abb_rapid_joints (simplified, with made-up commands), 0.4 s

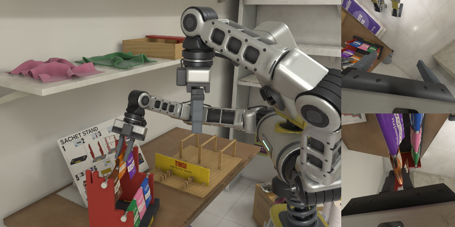R joints 83 29 -62 78 82 -87 -36, 573 -97 289, 26 37 -89, -96 17 -21, 20. L joints -14 146 51 83 -35 111 -141, 339 219 542, 0 0 -100, 0 100 0, 110. Torso joints 455. Base. Camera 374 902 774, 3 -95 -31, -100 -4 1
T_ROB_R: MoveAbsJ [83.2,28.8,-61.6,78.3,82.2,-86.7,-36.2], v10, fine, tool0;
T_ROB_R: g_MoveTo 19.9;
T_ROB_L: MoveAbsJ [-14.5,146.3,51.5,83.5,-34.5,110.7,-141.4], v10, fine, tool0;
T_ROB_L: g_MoveTo 110.0;
Set_torso [455.0];
Set_base [0.0,0.0,0.0];

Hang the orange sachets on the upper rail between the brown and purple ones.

T_ROB_R: MoveAbsJ [79.8,28.7,-62.5,77.3,80.2,-83.3,-38.1], v100, fine, tool0;
T_ROB_R: g_MoveTo 16.7;
T_ROB_L: MoveAbsJ [-14.7,146.5,51.4,83.2,-34.6,110.7,-141.5], v10, fine, tool0;
Set_base [-0.2,0.0,0.0];
